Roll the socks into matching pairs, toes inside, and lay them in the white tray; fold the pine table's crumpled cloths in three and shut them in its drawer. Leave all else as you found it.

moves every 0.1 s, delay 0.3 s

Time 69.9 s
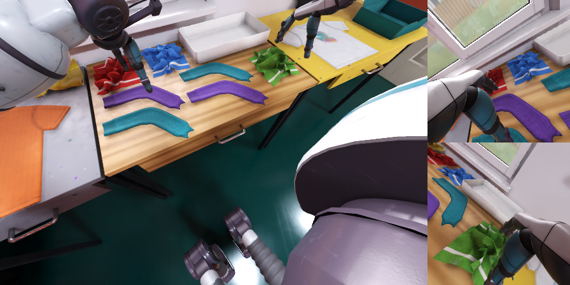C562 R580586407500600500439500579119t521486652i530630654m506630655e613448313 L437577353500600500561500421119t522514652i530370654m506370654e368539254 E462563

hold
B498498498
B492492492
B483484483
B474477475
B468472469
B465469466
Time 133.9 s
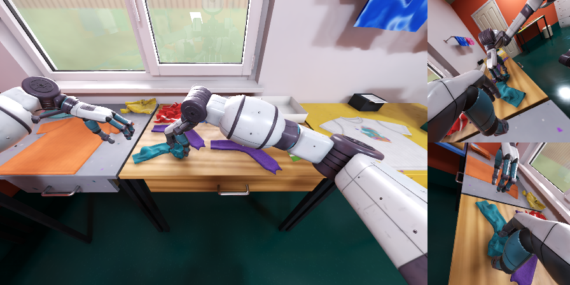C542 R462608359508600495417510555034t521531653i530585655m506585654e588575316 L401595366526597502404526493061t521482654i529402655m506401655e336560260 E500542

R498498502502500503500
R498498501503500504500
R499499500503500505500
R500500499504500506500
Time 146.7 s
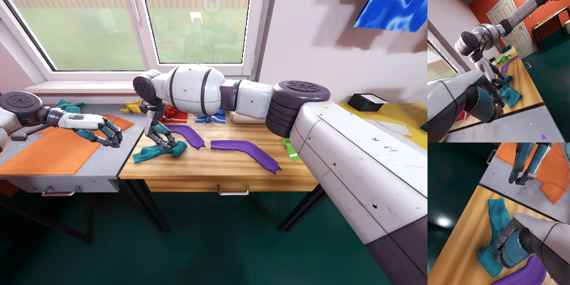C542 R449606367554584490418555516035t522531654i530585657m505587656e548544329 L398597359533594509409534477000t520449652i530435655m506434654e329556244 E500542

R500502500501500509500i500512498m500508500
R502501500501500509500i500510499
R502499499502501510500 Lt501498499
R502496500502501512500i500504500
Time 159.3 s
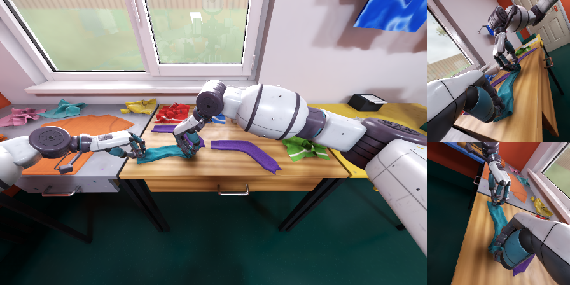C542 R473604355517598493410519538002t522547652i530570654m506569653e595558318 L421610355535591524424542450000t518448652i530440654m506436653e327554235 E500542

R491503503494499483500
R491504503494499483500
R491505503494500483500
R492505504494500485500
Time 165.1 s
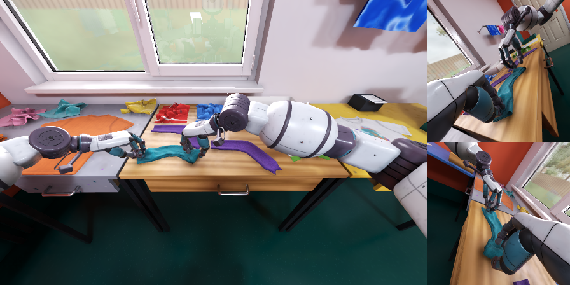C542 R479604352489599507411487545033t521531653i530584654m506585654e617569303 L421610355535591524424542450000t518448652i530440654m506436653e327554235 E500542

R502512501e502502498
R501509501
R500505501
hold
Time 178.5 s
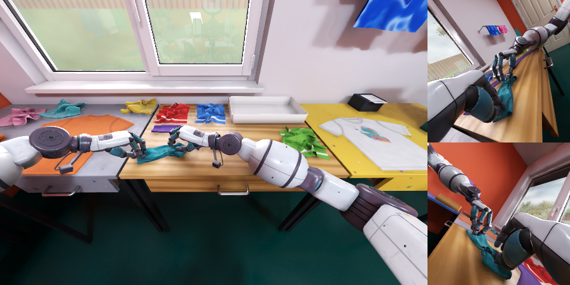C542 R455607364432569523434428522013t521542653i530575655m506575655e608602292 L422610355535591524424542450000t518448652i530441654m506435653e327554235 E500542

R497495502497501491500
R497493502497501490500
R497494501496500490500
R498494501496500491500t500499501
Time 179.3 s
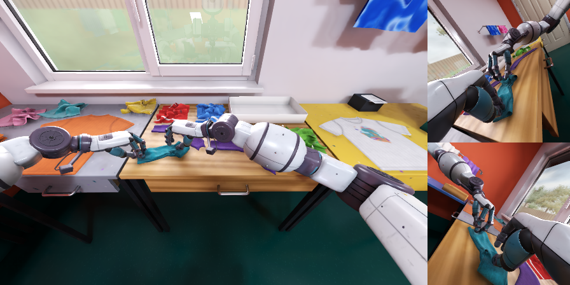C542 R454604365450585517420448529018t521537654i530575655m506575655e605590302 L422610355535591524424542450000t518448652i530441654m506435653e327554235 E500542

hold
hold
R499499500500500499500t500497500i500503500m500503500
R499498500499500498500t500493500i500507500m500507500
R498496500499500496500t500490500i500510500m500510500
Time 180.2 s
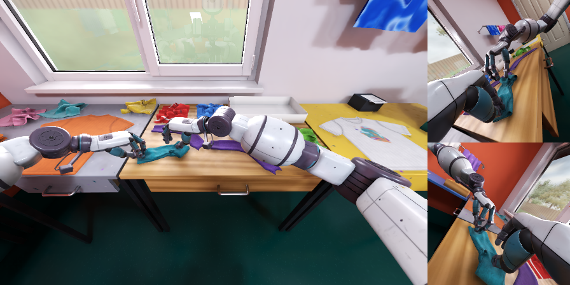C542 R453602365457589515416454530033t521531653i530585655m506585655e602586305 L422610355535591524424542450000t518448652i530441654m506435653e327554235 E500542

R499498499497500493500t500490500i500509500m500509500
R499498500497500493500
R500500499497500493500
R503500499498500493500
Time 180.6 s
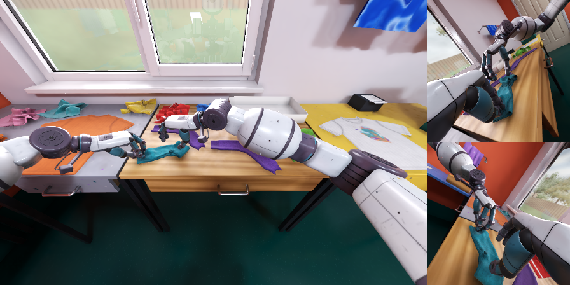C542 R453600364466593512412464531061t521518653i530599655m506599655e599581309 L422610355535591524424542450000t518448652i530441654m506435653e327554235 E500542

R505501498498500493500e499486506
R506503498498500493500
R506503499497500493500
R505504499497500494500
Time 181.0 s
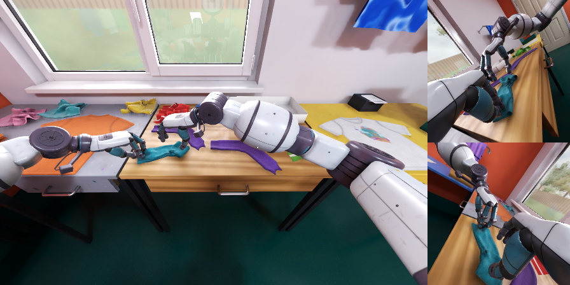C542 R455601363475596509409474533065t521515653i530601655m506601655e598576312 L422610355535591524424542450000t518448652i530441654m506435653e327554235 E500542

R503504499498500495500
R501507499498500496500
R500508500499500496500
R500510501499500496500
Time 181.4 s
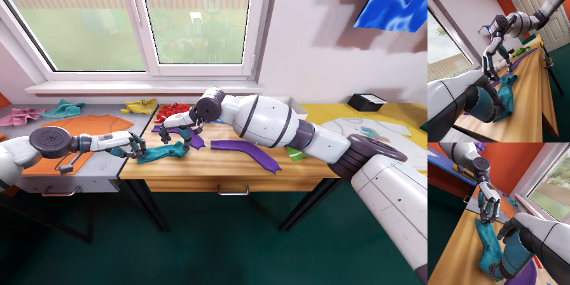C542 R457602363484599505407483533065t521515653i530601655m506601655e597573314 L422610355535591524424542450000t518448652i530441654m506435653e327554235 E500542

R500511501499500496500
R500511500499500497500
R500511500499500498500
R500510500
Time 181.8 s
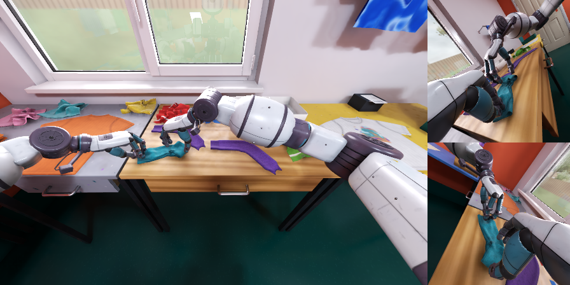C542 R458606363489599504407489534065t521515653i530601655m506601655e595572315 L422610355535591524424542450000t518448652i530441654m506435653e327554235 E500542

R500508500499500499500
hold
hold
hold
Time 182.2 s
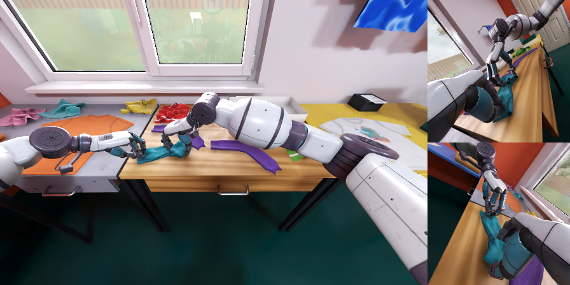C542 R458610362491600502406491534065t521515653i530601655m506601655e594574315 L422610355535591524424542450000t517448652i530441654m506435653e327554235 E500542

Rt500503500i500498500m500498500
R501501500t500507500i500495500m500495500
R502501500501500501500t500510500i500492500m500491500
Rt500512500i500490500m500489500
R502501500501500502500t500511500i500489500m500489500
Rt500510500i500489500m500489500
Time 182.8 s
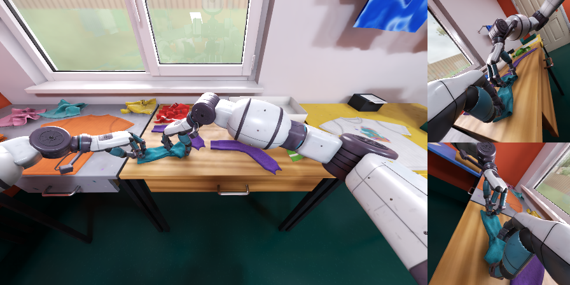C542 R458610362492600502406492534061t521517653i530599655m506599655e594573315 L422610355535591524424542450000t517448652i530441654m506435653e327554235 E500542

R502501500t500509500i500494500m500494500
R501501500500500502500t500503500i500494500m500494500
R502501500t500504500i500495500
R502501500501500502500t501506499i500494499m500497499
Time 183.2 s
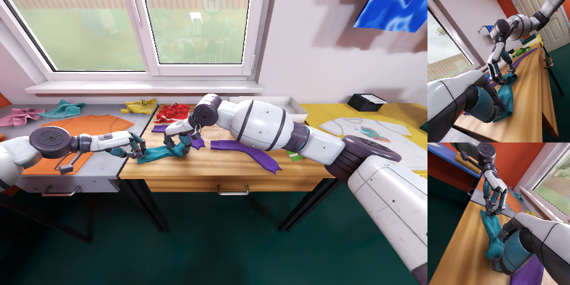C542 R459610362490599503406489534033t521531653i530585655m506584655e595574314 L422610355535591524424542450000t517448652i530441654m506435653e327554235 E500542

R501501500501500502500t502520494i500486496m500493497
R501501500501500502500t503530489i500480493m500489496
R502500500501500503500t502520493i500487495m500492497
R502500500501500503500t501511497i499492497m500496499
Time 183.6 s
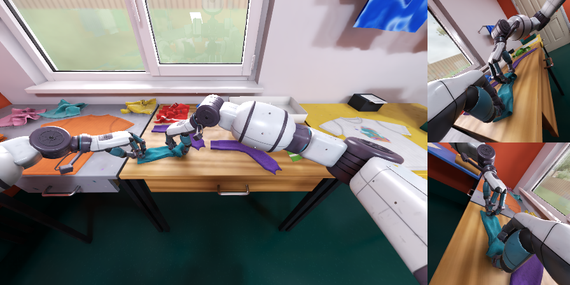C542 R459610362487599504407487533022t522537653i530579654m506580654e597576312 L422610355535591524424542450000t517448652i530441654m506435653e327554235 E500542

R502500500501500503500t501506499i499495499m500498500
R502500500501500503500t501503500i499497500e506501497
R502500500501500503500t501501500i500497500m500499500
R501500500501500503500t501500500i500497499
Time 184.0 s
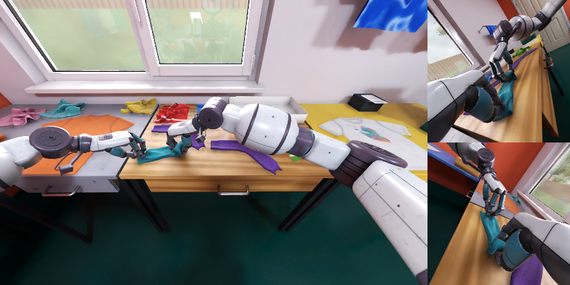C542 R460610362483598506407483533010t521545651i530574653m506576653e599578311 L422610355535591524424542450000t517448652i530441654m506435653e327554235 E500542

Ri500498499m500499500
R500501500t500500501i500499500
Rt500499500
Rt500499500
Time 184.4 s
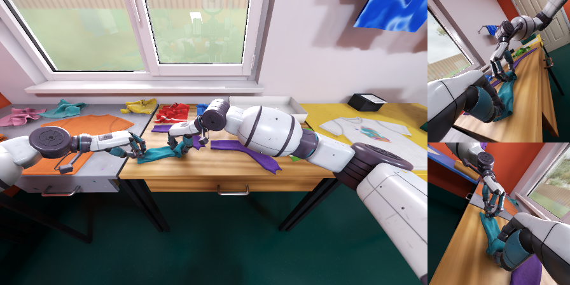C542 R460609362479598507408478533013t522542652i530575654m505576654e601578309 L422610355535591524424542450000t517448652i530441654m506435653e327554235 E500542

Ri500499500m500499500
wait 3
Rt501508498i500494498m501497499
Rt502520494i500487496m501493498
R500501501499500499500t504532488i499480492m501490496
R499501501499500497500t504532486i499479491m500490495 L499501500
R499500501499500496500t504532486i499478491m500489495 L498500501
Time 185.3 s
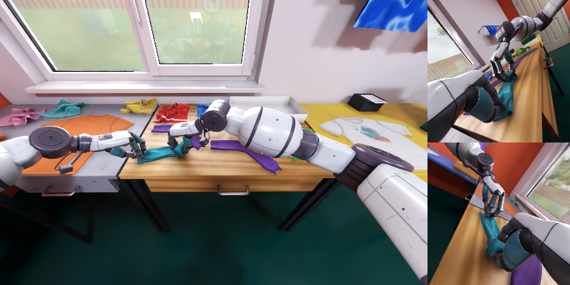C542 R460610361479598507408478533012t522542652i530574654m506574654e601578309 L422610355535591524424542450000t517448652i530441654m506435653e327554235 E500542

R499499500499500496500 L496498501499501500500
R499498500498500495500 L494494501499501501500
R497498501498499494500t505532486i501477491m501489496 L489490502499502502500t505489497
R496497501498499493500 L484487502499504502500
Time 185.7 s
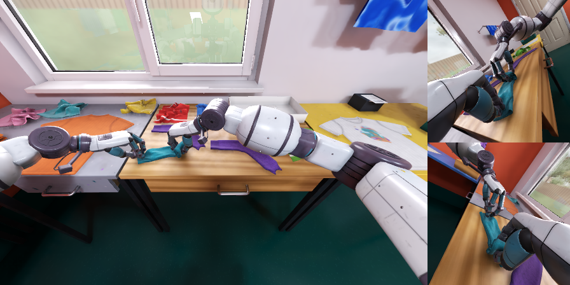C542 R460610362483598506407482533007t521545652i529573654m505573653e600576311 L421610355535591523424542450000t517448652i530441654m506435653e327554235 E500542

R496496501497499492500t505533486m501488496 L481487503499505501500
R496495501497498491500m501488495 L481487503499505501500
R496495502497498490500t504534485i497478490 L480489504499506501500t505493498i499503499m500501500e500497503
R496496501497498490500t504535485 L480490504499507501500i499500499
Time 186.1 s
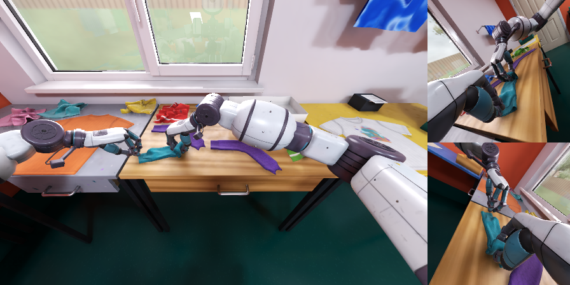C542 R460609362490599503406490533007t522544652i531571654m506572654e596573314 L417606356534592521422540452000t517449653i530441653m506435653e327553235 E500542

R496497501497497490500m500488495 L480492504499507501500t504497499i500497500m499500500
R495497501497497490500i498477490 L482494504499507501500t504499500i501497500m500499500
R496497501497498492500 L485496503500506501500i501497500
R497498500498498494500 L489497503500504501500i501497500m501500500
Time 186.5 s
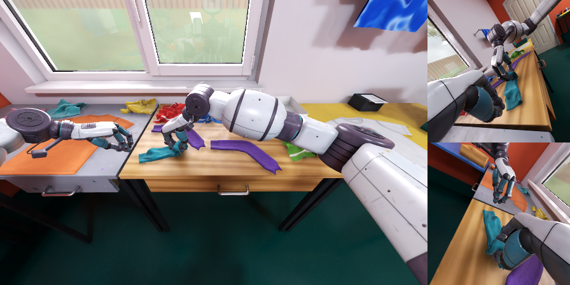C542 R459607362506600498405506530007t522544652i531571654m506571654e587565320 L408601357535592517417538460000t517448652i529440654m506435654e327552237 E500542

Rt505536484 Lt503498499m500501500
Li501496500
Li501496500
Li501496500
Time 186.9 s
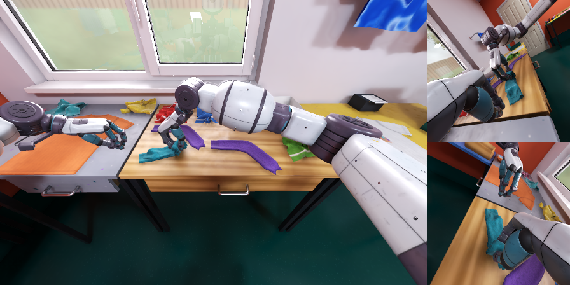C542 R458606362516599495405517526006t521543653i527571654m505570653e581562322 L402599359535593514414537466000t517449653i530440654m506434654e328553239 E500542

Li500496500
R500500500500500499500 Li500496500
R499500501499500497500
R497500501498499495500e488489505 Lt502499499i501496500
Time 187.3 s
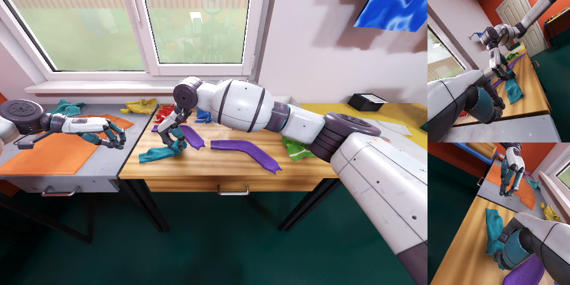C542 R458606362516599495405517527006t521543653i527571654m505570653e581562322 L402599359534593514413537466000t518450652i531440654m506435654e328553239 E500542

R495500501498498492500m501489495 Li501496500
R494499501498497489500
R493501501497496486500 Li501495501
R492501502496496484500t505537484 Li501495501
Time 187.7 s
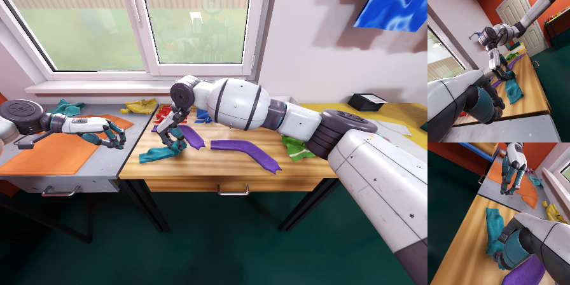C542 R457606362521597493406522525006t521543653i527571654m505570653e578560323 L402599359534593514413537466000t517450652i531440654m506435654e327553239 E500542

R492501502497496484500 L499500500i501495501
R492501501497496484500i502477491 Li501495501
R493502501497496483500 Li501495501
R493504501498496483500 Li501495501
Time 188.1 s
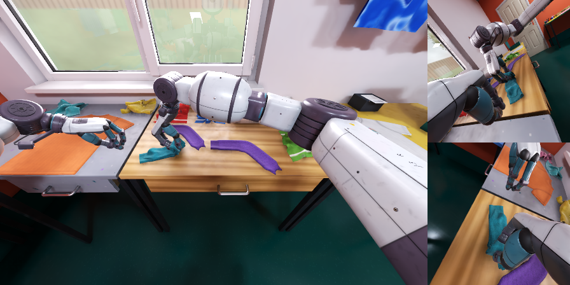C542 R455606363544590490412545518006t521543653i527570653m505569653e561552328 L402599359534593514413537466000t518450652i531440654m506435654e328553239 E500542

R493505500498496485500t504538484m501489496 Li501495501
R494505500498496487500t504539483 Li501495501
R496504500499497489500 Li501495501
R497503500500498492500m501489495e479493499 Li501495501
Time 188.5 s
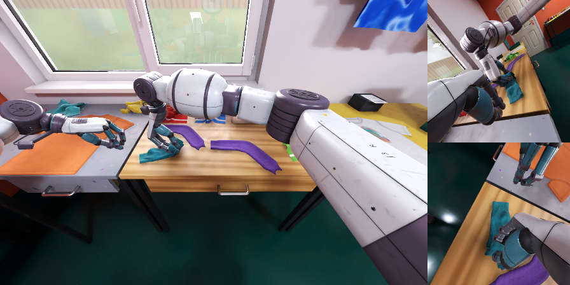C542 R454607364561578490423562512005t522542653i536566653m505569653e548548329 L402599359534593514413537466000t518450652i531440654m506435654e328553239 E500542

R499503500500498495500t504540483 Li501495501
R500502500 Li501495501
Li501495501
Ri493481491m501490495 Li501495501
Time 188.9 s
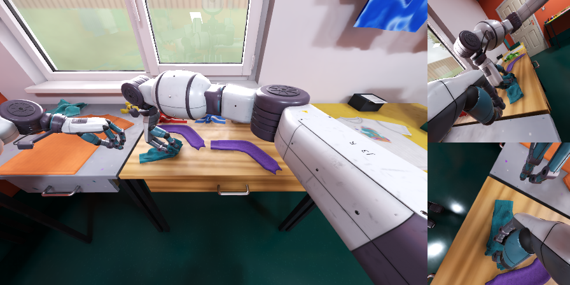C542 R453607364573568491432573508004t523542654i536566653m505567653e535545328 L402599359534593514413537466000t518450652i532440654m506435654e328553239 E500542

Rt504541482 Li500495501
Li500495501
Ri490484492 Li501495501
Ri490484493 Li501495501
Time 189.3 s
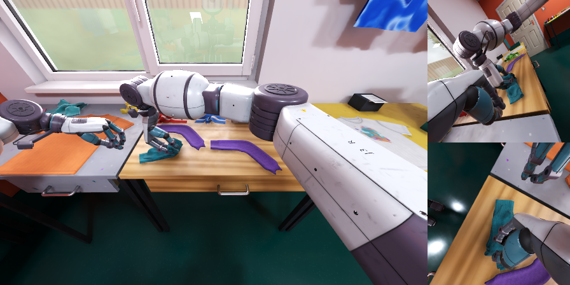C542 R453607364573568492433573508003t523542654i539564653m506567653e535545328 L402599359534593514413537466000t518450652i531440654m506435654e327553239 E500542

Ri493482491 Li501495501
Ri498478490 Li501495501
Rm501489495 Li501495501
Ri493481491 Li501495501
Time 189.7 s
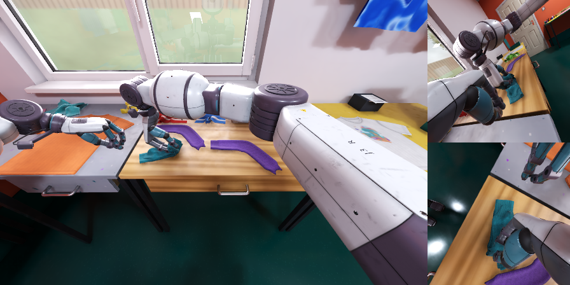C542 R453607364573568492432573508003t521543654i533567654m505567653e535545328 L402599359534593514414537466000t518450652i531440654m506435654e327553239 E500542

Ri496479490 Li501495501
Li501495501
Li501495501
Li501495501
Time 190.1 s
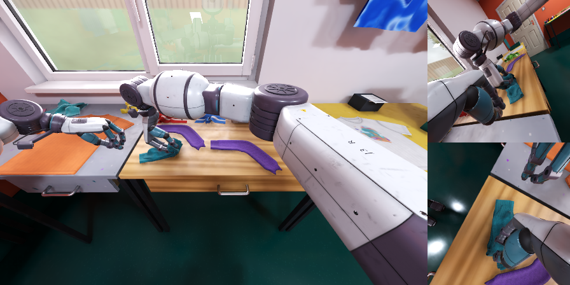C542 R453607364573568492432573508003t521543654i533566654m505567653e535545328 L402599359534593514414537466000t518450652i532440654m506435654e328553239 E500542

Ri493481491 Li501495501
R500500500500500503500t504538483m501490495 Li501495501
R500497500500500509500t502524491i493492496m501498498 Li500495501
R500495501501501514500t500504498i494506500m501508501 Li500495501
R500494501502501516500t500493500i496514501m501513501 Li501495501
R500494500502500516500t501491500i498513501m500511501 Li501495501
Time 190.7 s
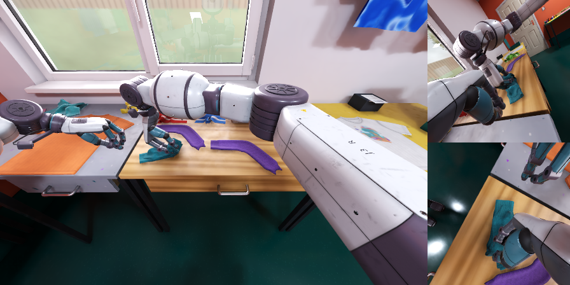C542 R452607364571570492430571508003t521543654i536565654m505567653e539545329 L402599359534593514414537466000t518450652i532440654m506435654e328553239 E500542

R499495500501500517500t501491500i498510500m500508500 Li501495501
R498497500501500517500t501496500i499504500m500502500e532512498 Li501495501
R498499501501500517500t501500500i500499500 Li501495501
R498498501502499517500t500502500m500498500 Li501495501
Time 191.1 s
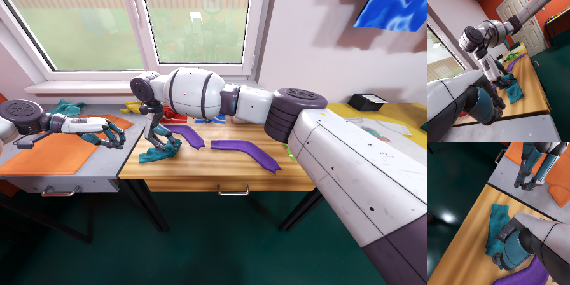C542 R451606364553584494416554510023t521536653i530580655m506580655e552550329 L402599359534593514414537466000t518450652i531440654m506435654e327553239 E500542

R499500500502499517500t500504500m500499500 Li501495501
R499499500502499517500t500509498i500496498m500498499 Li501495501
R500500500501499517500t501510498i500495498m500497499 Li501495501
R500501500501499517500t500506499i500497499m500498499 Li500495501
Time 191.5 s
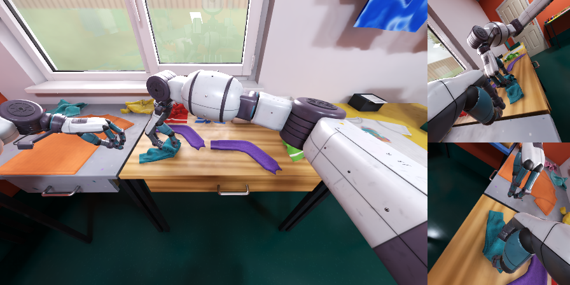C542 R449605364531595497406531510025t522535653i530581655m506581655e564557327 L402599359534593514414537466000t518450652i532440654m506435654e328553239 E500542

R500502500501499517500t500501500i500500501e527524489 Li500495501
R501502500501500517500t500498501i500501501 Li501495500
R501503501501500517500m500500501
R501503500501499514500t500498501
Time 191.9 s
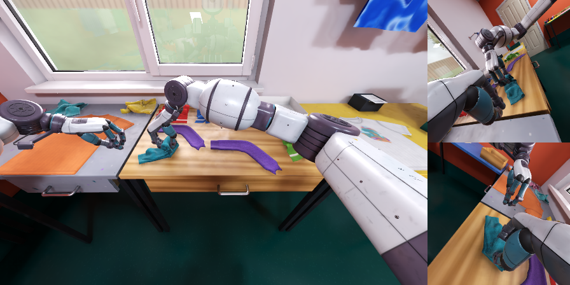C542 R447605364507600499401507509014t522543652i530577653m506578654e575567323 L402599359534593514414537466000t518450652i531440654m506435654e327553239 E500542

R501502500501499508500t500499500 Lt501498500i500499500
R500501500500500503500m500499500 Lt501493498i499504499m500502499
Lt502490498i498507498m500503499
Lt501492498i499505498
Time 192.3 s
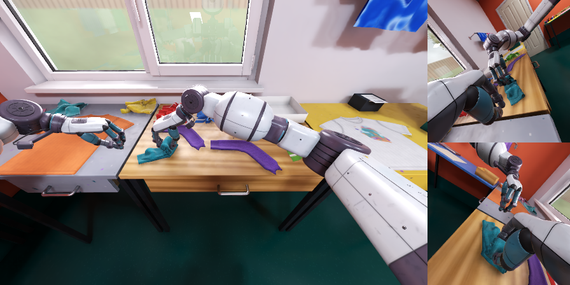C542 R447606364486599501401486508018t521540653i530578654m506579655e583576318 L402599359534593514414537466000t519450651i532435654m506435654e327553238 E500542

Lt501500500i499500500m499500500
Lt501501500m500500499
R499500501t500497500i500503500m500503500 Lm500500499
R497500501500500501500t500488501i500510501m500510501 Lm501500500
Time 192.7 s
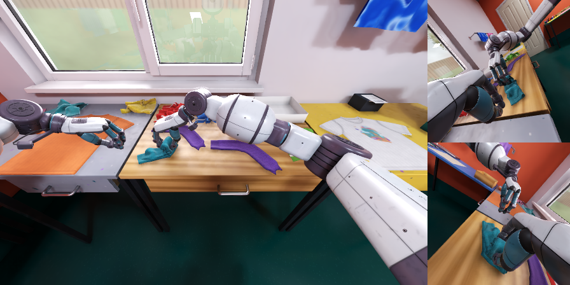C542 R447606364484599501402484508018t521540653i530578654m506578654e583576318 L402599359534593514414537466000t519448652i531436654m505435654e327553239 E500542

R497499500500500503500t500482500i500516500m500516500 Lt501499500
R497499500501499504500t500483500i500514500m500514500
R498499501501499504500t500488500 Lm500501500
R497499500500499505500t500496500
R498498500500500505500
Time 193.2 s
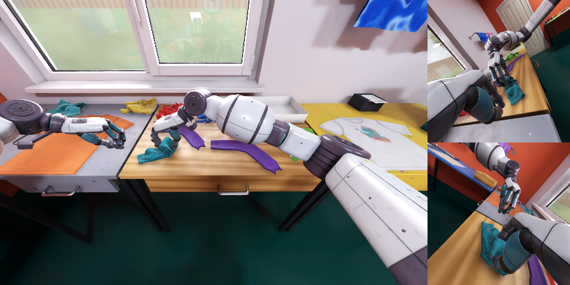C542 R446606364482598501402482508043t521527653i530591655m506590655e583577317 L402599359534593514414537466000t519449652i531435655m506434654e328553239 E500542

R498498500500500506500
R499497500500499507500 Li500502500
R499497500501499508500
R500495500501499510500 Lt501498500i500502499
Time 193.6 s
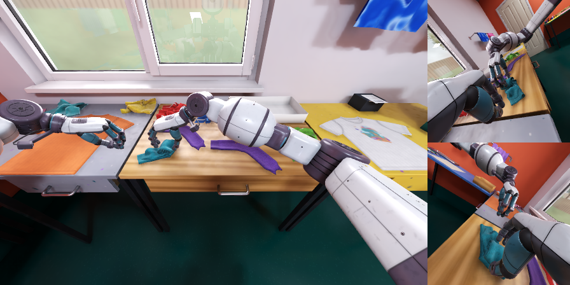C542 R444605364476597501403476507056t521520653i530596655m506596655e583580316 L402599359534593514414537466000t519449652i531435655m506435654e328553239 E500542

R501494500501500511500
R501495500500500511500
R499495500500499509500e503512492
R497495500500498506500
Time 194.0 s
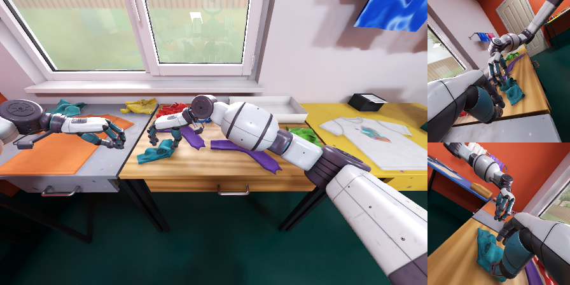C542 R443603364463593502407463505055t521520653i530596655m506596655e586587312 L402599359534593514414537466000t519449652i531436655m506435654e328553239 E500542

R496495500500499504500
R495496500500499503500
R495496500500498502500
R495497500500498501500
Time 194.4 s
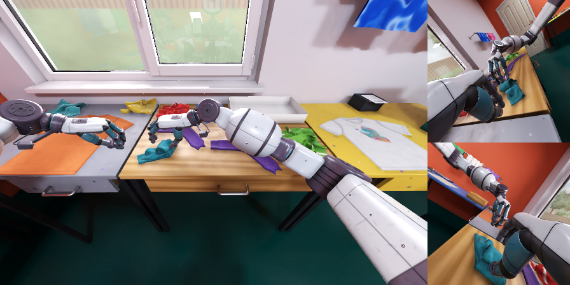C542 R442601364453588502412453504055t521520653i530596655m506596655e586591310 L402599359534593514413537466000t519448652i531436654m506435654e327553239 E500542

R494498499
R493499499500499500500
R493500499500498500500
R493501500500498500500
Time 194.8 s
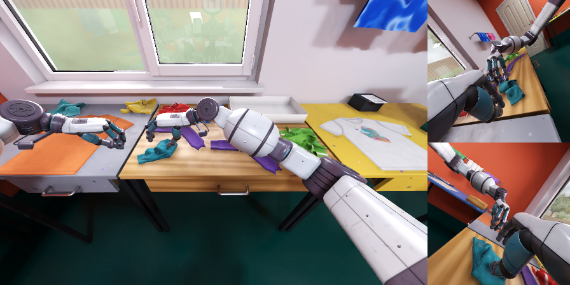C542 R440599364450587501413450502055t521520653i530596655m506596655e584592310 L402599359534593514413537466000t519448652i531436654m506435654e328553239 E500542

R493501500500498500500
R493502499
R493502499500499500500
R495502499500499500500
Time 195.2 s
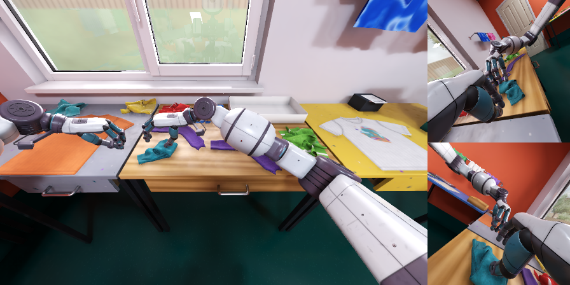C542 R437599364450587499413450500055t521520653i530596655m506596655e581592311 L402599359534593514413537466000t519448652i531436654m506435654e328553239 E500542

hold
hold
hold
hold
